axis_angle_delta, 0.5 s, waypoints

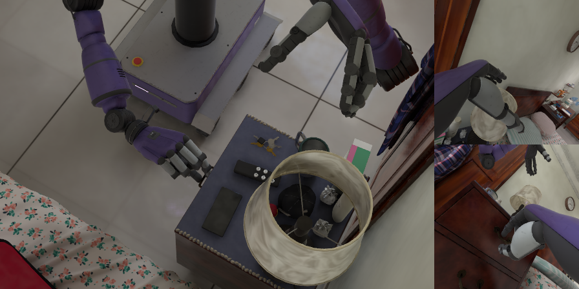R 686 417 78, 17 85 -50, -1 51 86, 14, tips 26 53 217, 37 110 219, 3 76 130, -18 70 116, -38 68 104. L 661 645 835, 93 -4 -35, -12 -97 -19, 168, tips 26 19 216, 37 -182 218, 7 -183 219, -22 -184 213, -49 -181 180. Camera 1349 753 1901, -39 -17 -90, -49 87 5

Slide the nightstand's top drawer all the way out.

right position: 0.0 0.5 0.0; rotation: -0.80 -0.16 -0.58 0.2; gripper: 1.5; thumb: 0.0 0.0 0.0; index: -0.4 0.2 0.1; middle: -0.1 0.0 0.0; ring: 0.0 0.0 0.0; little: 0.1 0.0 0.0
left position: 0.0 0.0 0.0; rotation: -0.30 -0.70 -0.65 0.1
